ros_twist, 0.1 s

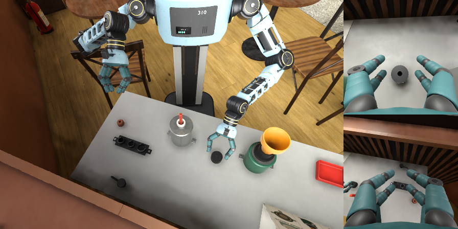R 474 -286 391, 74 -9 -67, -12 -99 0, 23, tips 19 -20 131, 19 20 131, -19 20 131, -19 -20 131. L 595 109 90, 69 -32 -65, -42 -91 0, 64, tips 19 40 131, 19 -40 131, -19 -40 131, -19 40 131. Base. Camera 921 -40 960, -51 -6 -86, -3 100 -5

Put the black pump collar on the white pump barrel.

right_twist: {linear: {x: 0.000, y: 0.000, z: 0.000}, angular: {x: 0.00, y: 0.00, z: 0.00}}
right_gripper: {position: 0.023}
right_thumb: {thumb_x: 0.000, thumb_y: 0.000, thumb_z: 0.000}
right_index: {index_x: 0.000, index_y: 0.000, index_z: 0.000}
right_middle: {middle_x: 0.000, middle_y: 0.000, middle_z: 0.000}
right_ring: {ring_x: 0.000, ring_y: 0.000, ring_z: 0.000}
left_twist: {linear: {x: 0.002, y: 0.002, z: -0.010}, angular: {x: 0.00, y: 0.00, z: 0.00}}
left_gripper: {position: 0.064}
left_thumb: {thumb_x: 0.000, thumb_y: 0.000, thumb_z: 0.000}
left_index: {index_x: 0.000, index_y: 0.000, index_z: 0.000}
left_middle: {middle_x: 0.000, middle_y: 0.000, middle_z: 0.000}
left_ring: {ring_x: 0.000, ring_y: 0.000, ring_z: 0.000}
cmd_vel: {linear: {x: 0.000, y: 0.000}, angular: {z: 0.00}}
